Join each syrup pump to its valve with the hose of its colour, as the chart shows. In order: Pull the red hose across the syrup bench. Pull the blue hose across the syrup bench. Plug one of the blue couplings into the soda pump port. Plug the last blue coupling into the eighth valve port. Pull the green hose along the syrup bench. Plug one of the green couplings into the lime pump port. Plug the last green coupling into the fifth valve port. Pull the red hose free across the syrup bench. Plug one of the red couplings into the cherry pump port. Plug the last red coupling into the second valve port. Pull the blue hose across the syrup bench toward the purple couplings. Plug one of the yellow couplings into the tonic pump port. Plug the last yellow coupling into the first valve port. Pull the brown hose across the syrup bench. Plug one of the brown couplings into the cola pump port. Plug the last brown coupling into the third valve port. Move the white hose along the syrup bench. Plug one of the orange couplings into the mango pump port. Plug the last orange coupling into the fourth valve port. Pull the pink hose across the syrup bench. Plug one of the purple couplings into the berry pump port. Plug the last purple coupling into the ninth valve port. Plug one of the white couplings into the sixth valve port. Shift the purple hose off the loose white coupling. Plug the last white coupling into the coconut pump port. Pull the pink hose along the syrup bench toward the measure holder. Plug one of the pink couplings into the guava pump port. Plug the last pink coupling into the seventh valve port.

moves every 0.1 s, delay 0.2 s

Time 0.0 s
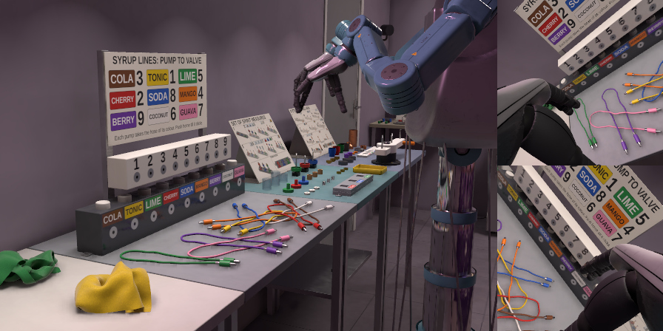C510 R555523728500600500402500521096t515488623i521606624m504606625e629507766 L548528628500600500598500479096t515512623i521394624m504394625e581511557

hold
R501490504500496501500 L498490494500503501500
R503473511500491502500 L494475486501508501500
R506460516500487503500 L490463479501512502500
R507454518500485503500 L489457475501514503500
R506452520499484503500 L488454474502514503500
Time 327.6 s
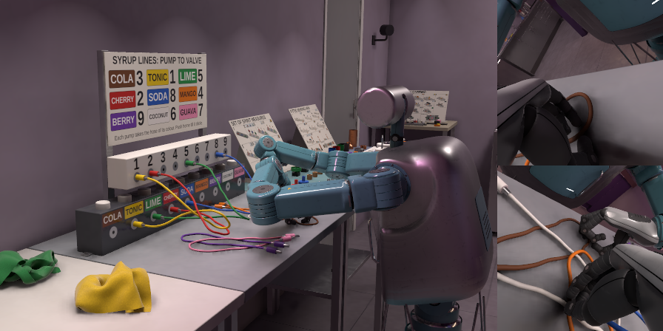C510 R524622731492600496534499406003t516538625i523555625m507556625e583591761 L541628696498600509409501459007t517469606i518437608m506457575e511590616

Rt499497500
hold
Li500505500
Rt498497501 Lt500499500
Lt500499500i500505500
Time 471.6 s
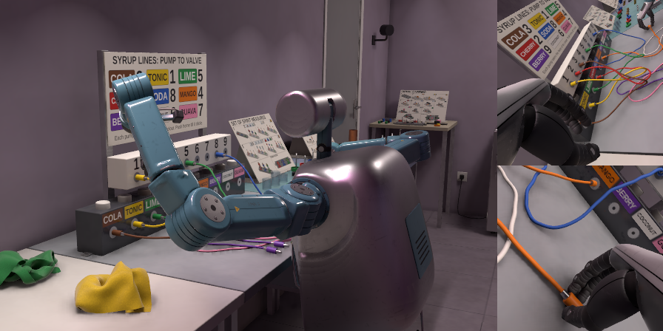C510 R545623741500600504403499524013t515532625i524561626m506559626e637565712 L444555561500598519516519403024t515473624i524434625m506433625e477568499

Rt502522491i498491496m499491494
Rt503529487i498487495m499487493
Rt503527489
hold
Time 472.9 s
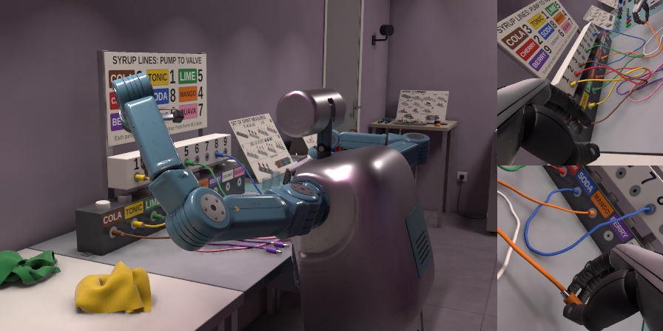C510 R539606737492600505400492503010t515534624i524560625m506559625e634569716 L444555561500598519516519403024t515473624i524434625m506433625e477568498

R464468476499483506500
R463471475499483506500
R461473475499484505500
R459475475498484505500
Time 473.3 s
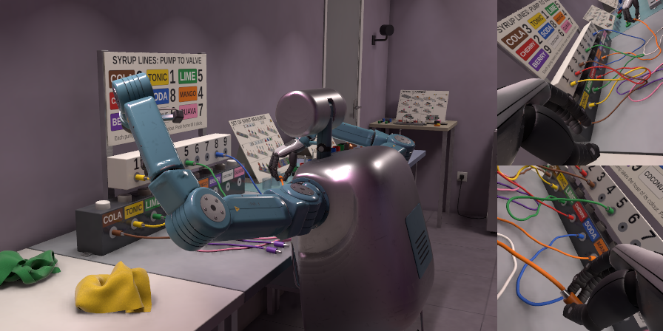C510 R524592727483599501404484478010t515534624i524560625m506559625e619572727 L444555561500598519516519403024t515473624i524434625m506433625e477568499

R458477474498484505500
R458480474498484505500
R457482474498485505500e443503512
R456484473498485505500e444500507
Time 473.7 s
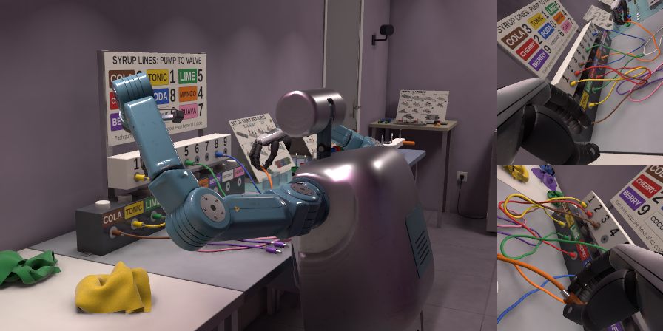C510 R507581715477597494413477456010t515534624i524560625m506559625e595576737 L444555561500598519516519403024t515473624i524434625m506433625e477568499

R455486473497485505500e443499502
R454489474497485504500
R453492475497485504500
R452496475497485504500
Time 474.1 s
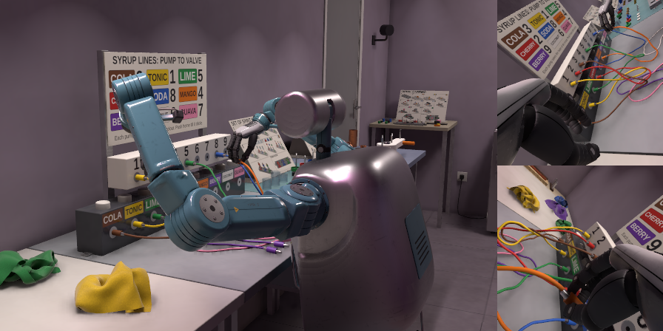C510 R487575703473595485427470438010t515534624i524560625m506559625e570576738 L444555561500598519516519403024t515473624i524434625m506433625e477568499

R452498476496485504500
R454501480496486504500
R458504484497487504500
R464505491497489503500
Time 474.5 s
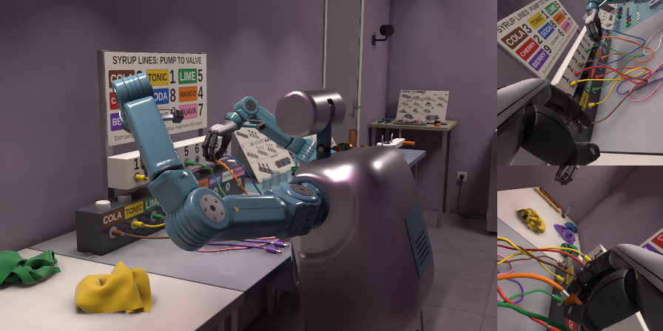C510 R467573692474593474445463425010t515534624i524560625m506559625e546577731 L444555561500598519516519403024t515473624i524434625m506433625e477568499

R472504497498491502500
R484502500499495502500
hold
R500500500500500500500
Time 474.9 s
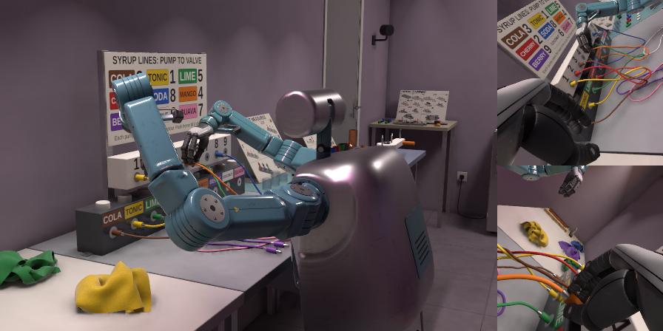C510 R453575689475591466458458419010t515534624i524560625m506559625e533576722 L444555561500598519516519403024t515473624i524434625m506433625e477568499

hold
hold
hold
hold
